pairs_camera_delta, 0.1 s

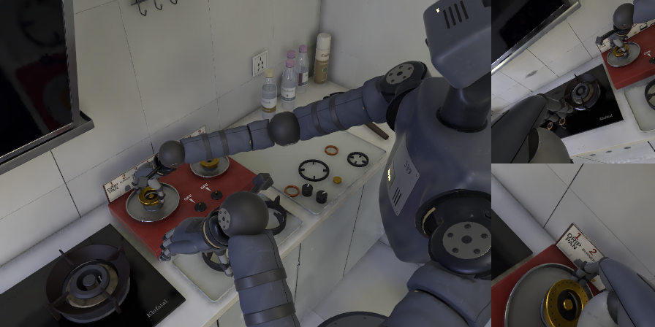R -286 93 1269, 2 74 67, -85 -34 40, 67, tips 15 5 125, 24 88 125, 6 88 125, -10 43 55, -22 42 50. L -82 179 789, 2 74 67, 88 31 -37, 96, tips 15 12 123, 21 -106 124, 4 -106 125, -13 -107 122, -28 -104 102. Base. Camera 1026, -3 -74 -67

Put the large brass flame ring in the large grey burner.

R: position x=+0 y=+1 z=+1 rotation rx=+0.0 ry=+0.0 rz=+0.0 grip=-15 thumb thumb_x=+3 thumb_y=+37 thumb_z=-6 index index_x=-2 index_y=-20 index_z=-1 middle middle_x=+0 middle_y=-19 middle_z=-3 ring ring_x=+0 ring_y=+0 ring_z=+0 little little_x=+0 little_y=+0 little_z=+0 | L: position x=+1 y=+0 z=+0 | base forward=+0 left=+0 turn_left=+0.0
